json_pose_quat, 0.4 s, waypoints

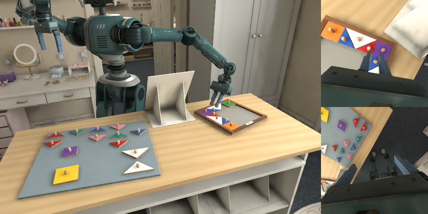R 416 17 405, 0 0 -100, 0 -100 0, 110. L -26 679 64, 55 -17 -82, -30 -95 0, 24. Base. Camera 1074 1006 613, -76 -47 -45, -51 86 -4
{"right": {"position": [0.416, 0.017, 0.405], "rotation": [0.000, -1.000, 0.000, 0.000], "gripper": 0.110}, "left": {"position": [-0.026, 0.679, 0.064], "rotation": [0.045, 0.943, -0.145, 0.297], "gripper": 0.024}, "base": [0.000, 0.000, 0.000]}

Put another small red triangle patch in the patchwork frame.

{"right": {"position": [0.416, 0.018, 0.404]}, "left": {"position": [0.113, 0.725, 0.073], "rotation": [0.044, 0.953, -0.174, 0.244]}}
